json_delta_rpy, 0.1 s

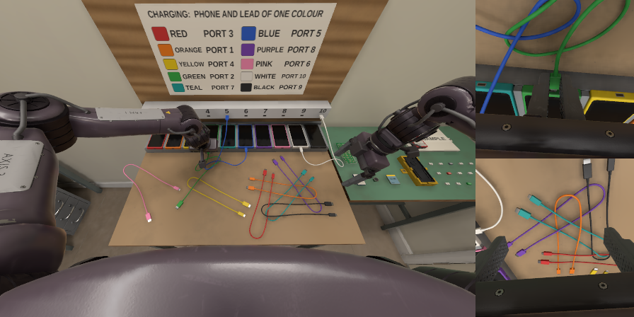R 410 -359 177, 3 25 -97, -99 13 0, 110. L 578 136 52, 40 0 -92, -1 100 0, 11. Base. Head 0 55. Camera 128 -2 639, 57 0 -82, 0 -100 0

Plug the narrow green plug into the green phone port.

{"left": {"position": {"x": 1.7, "y": 0.3, "z": 0.3}, "grip": 0.00}}
